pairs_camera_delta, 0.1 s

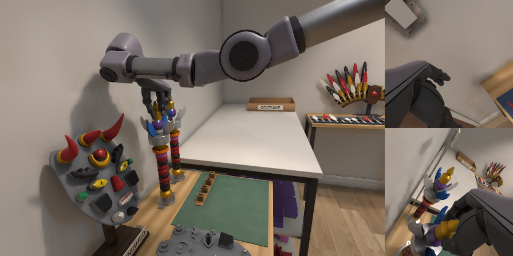R -120 -50 687, 7 95 30, 55 -29 79, 21, tips 10 28 124, 22 65 125, 5 62 125, -12 43 56, -28 40 51. L -307 243 22, 6 95 30, 94 5 -35, 96, tips 15 12 123, 26 -105 124, 5 -106 125, -16 -106 122, -40 -102 103. Base. Camera 500, -6 -95 -30

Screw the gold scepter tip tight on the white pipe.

R: position x=-2 y=-1 z=+1 rotation rx=+0.0 ry=+0.3 rz=+0.6 grip=-15 thumb thumb_x=+11 thumb_y=+17 thumb_z=-5 index index_x=-1 index_y=-8 index_z=-2 middle middle_x=+0 middle_y=-7 middle_z=-3 ring ring_x=+0 ring_y=-1 ring_z=+1 little little_x=+0 little_y=+0 little_z=+0 | L: position x=-1 y=-1 z=+0 | base forward=+0 left=+0 turn_left=+0.0
